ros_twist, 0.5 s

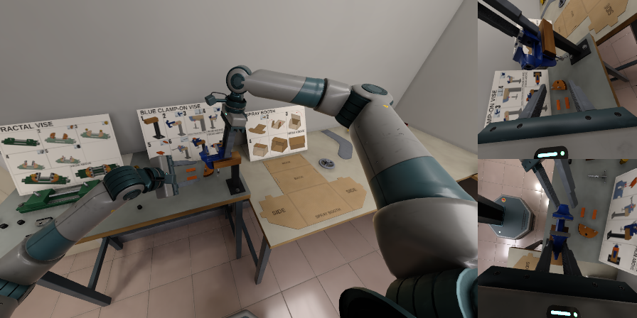R 622 -124 1109, -1 22 -98, 100 3 0, 22. L 627 7 1039, 57 -61 -55, -69 -1 -72, 58. Base. Camera 137 -25 1484, 73 -23 -64, -30 -96 0

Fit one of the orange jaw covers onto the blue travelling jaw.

right_twist: {linear: {x: 0.000, y: 0.002, z: 0.001}, angular: {x: 0.00, y: 0.01, z: 0.00}}
right_gripper: {position: 0.046}
left_twist: {linear: {x: 0.087, y: 0.021, z: -0.038}, angular: {x: 1.10, y: -0.15, z: -0.69}}
left_gripper: {position: 0.061}
cmd_vel: {linear: {x: 0.000, y: 0.000}, angular: {z: 0.000}}
